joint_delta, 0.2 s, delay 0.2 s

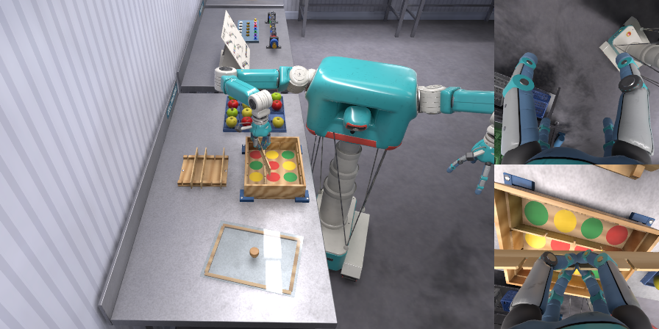R joints 62 82 -43 122 -80 97 66, 377 -335 141, 0 3 -100, -98 19 0, 2, tips 0 -7 121, 8 0 122, 0 8 122, -8 0 122. L joints 109 79 -82 85 -68 104 -59, 467 387 296, 1 0 -100, 0 -100 0, 126, tips 0 73 123, 73 0 123, 0 -73 123, -73 0 123. Torso joints 395. Base. Camera 1463 3 1067, -70 -26 -67, -34 94 0

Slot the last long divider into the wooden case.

R548383469579483512644498t500524480i463500462m500464462r537500462 L500500500500500500500500 B500500500
